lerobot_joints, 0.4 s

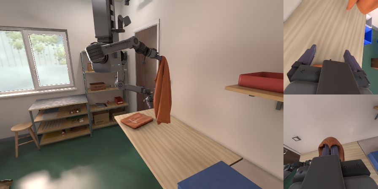R joints 94 60 -77 120 -42 -13 108, 576 -117 1552, 69 58 -42, 64 -77 0, 7. L joints -9 -8 22 91 -57 -43 -3, 441 169 1019, 51 -50 -70, -58 -80 14, 94. Torso joints 743. Base. Camera 785 -1273 1587, -31 91 -27, 95 31 -2
{"right_j1.pos": 94.4, "right_j2.pos": 59.5, "right_j3.pos": -77.3, "right_j4.pos": 120.3, "right_j5.pos": -42.1, "right_j6.pos": -13.2, "right_j7.pos": 108.3, "right_grip.pos": 8, "left_j1.pos": -8.8, "left_j2.pos": -7.8, "left_j3.pos": 22.5, "left_j4.pos": 91.1, "left_j5.pos": -56.9, "left_j6.pos": -43.0, "left_j7.pos": -3.0, "left_grip.pos": 100, "t1.pos": 743.3, "forward.pos": 0.0, "left.pos": 0.0, "turn_left.pos": 0.0}

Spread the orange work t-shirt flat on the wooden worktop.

{"right_j1.pos": 94.4, "right_j2.pos": 59.6, "right_j3.pos": -77.2, "right_j4.pos": 120.3, "right_j5.pos": -42.0, "right_j6.pos": -13.2, "right_j7.pos": 108.2, "right_grip.pos": 7, "left_j1.pos": -6.0, "left_j2.pos": -5.9, "left_j3.pos": 20.6, "left_j4.pos": 78.8, "left_j5.pos": -59.5, "left_j6.pos": -27.2, "left_j7.pos": -14.9, "left_grip.pos": 100, "t1.pos": 743.4, "forward.pos": 0.0, "left.pos": 0.1, "turn_left.pos": 0.0}
